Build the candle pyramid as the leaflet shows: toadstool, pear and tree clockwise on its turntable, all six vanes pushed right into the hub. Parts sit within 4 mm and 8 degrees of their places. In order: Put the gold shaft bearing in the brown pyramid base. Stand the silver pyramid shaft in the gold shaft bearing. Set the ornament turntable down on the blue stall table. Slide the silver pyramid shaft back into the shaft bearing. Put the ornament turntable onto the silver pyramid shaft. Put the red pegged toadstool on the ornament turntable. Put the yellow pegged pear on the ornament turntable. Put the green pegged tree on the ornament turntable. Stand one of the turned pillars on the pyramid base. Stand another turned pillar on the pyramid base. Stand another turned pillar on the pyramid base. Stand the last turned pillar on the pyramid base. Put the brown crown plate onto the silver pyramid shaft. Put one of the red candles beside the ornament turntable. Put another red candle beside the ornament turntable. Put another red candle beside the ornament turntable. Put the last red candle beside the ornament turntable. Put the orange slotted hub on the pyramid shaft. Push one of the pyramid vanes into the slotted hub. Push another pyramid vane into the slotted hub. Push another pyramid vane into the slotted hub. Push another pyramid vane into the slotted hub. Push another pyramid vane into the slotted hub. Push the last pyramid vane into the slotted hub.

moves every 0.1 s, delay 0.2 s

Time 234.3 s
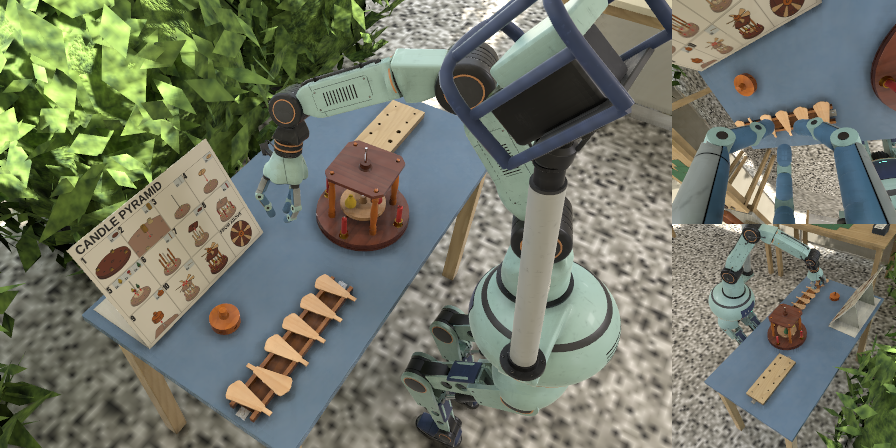C549 R471734463488595472599515508027t500479646i518511646m482511646e557642462

R488492489503493499500t500477500i520512500m480511500
R477502479505486498500t500472500i524514500m476514500
R469516470507480498500i518510500
R464529465509478498500
R463536465509477499500m496502500
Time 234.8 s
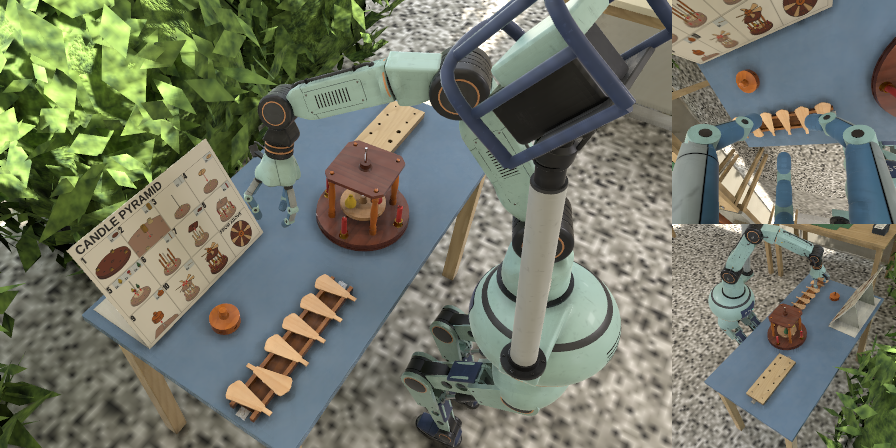C549 R465733457494597476596512524073t500454647i538522647m462522647e548648459

R465539467508478500500
R467542468508479501500
R469544470508480502500
R471545471507482502500
R475545476506485502500
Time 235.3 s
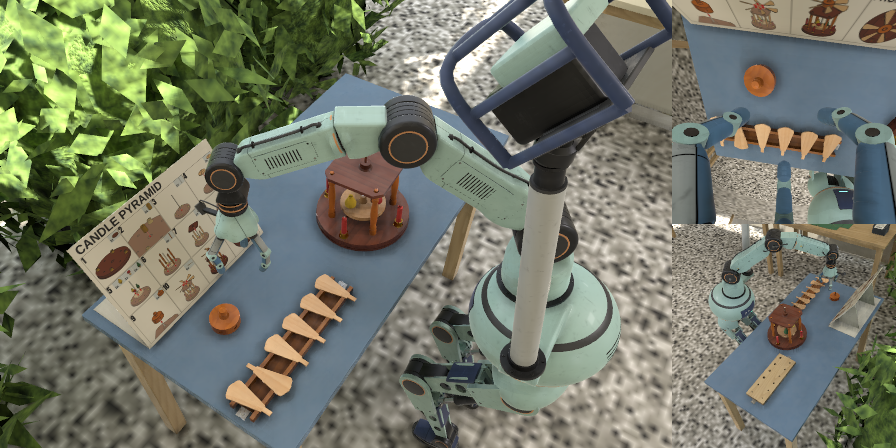C549 R448751440502599490580505559086t500449647i544525646m456525646e531666449

R481543482504488503500
R488533489502492502500
R494522495501496502500
R498513499501499501500
R500507500
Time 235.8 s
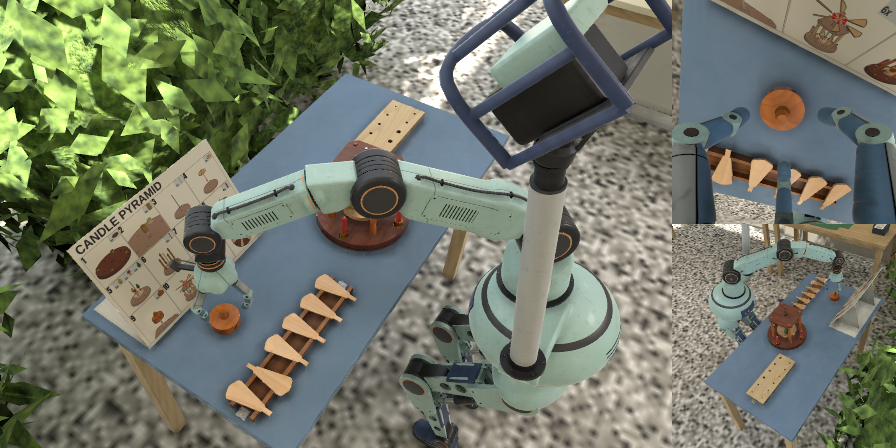C549 R436775428501600500562500579086t500449647i544525646m456525646e519689439

hold
hold
hold
hold
hold
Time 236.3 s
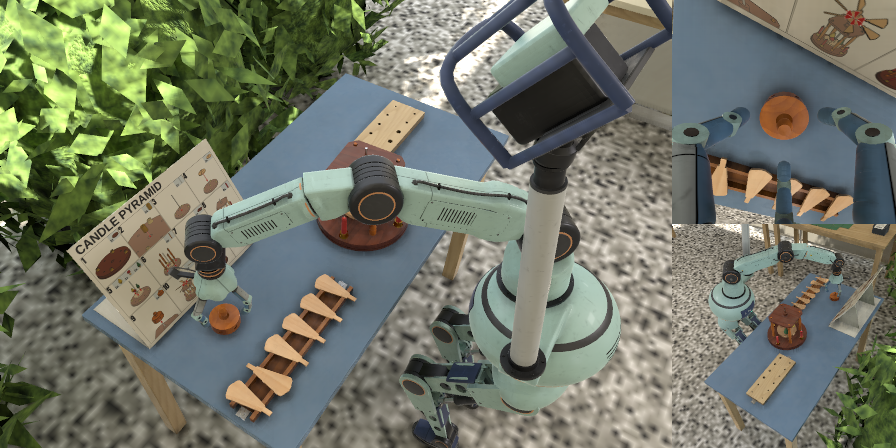C549 R436777428500600500562500579086t500449647i544525646m456525646e519689439

R500509501
R500517501
R499521500
R499521500
R500518500
R500511500
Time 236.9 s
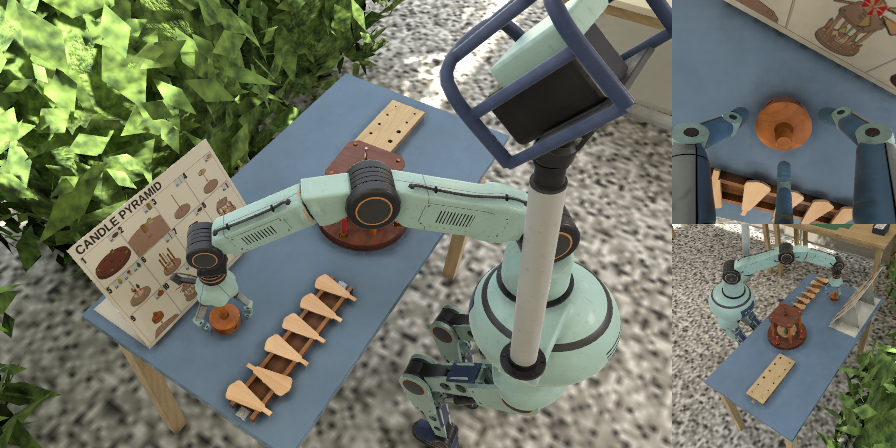C549 R436786428500600500562500579086t500449647i544525646m456525646e517694439

R500505500
hold
hold
Rt500505500i496497500m504497500
hold
Rt500505500i496498500m504497500
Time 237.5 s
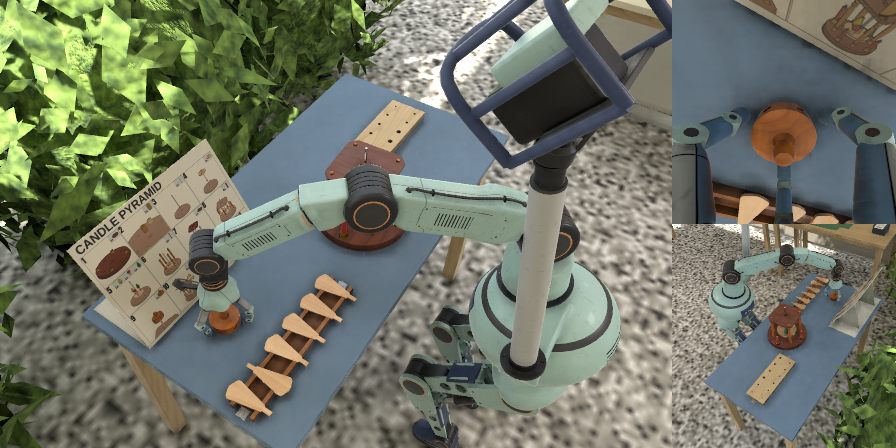C549 R436789428500600500562500579086t500449647i544525646m456525646e517695439

Rt500505500i495498500m504498500
Rt500505500i495498500m505498500
Rt500505500i496498500
Rt500499500i496497500m504498500
Rt500505499i494496499m506496499
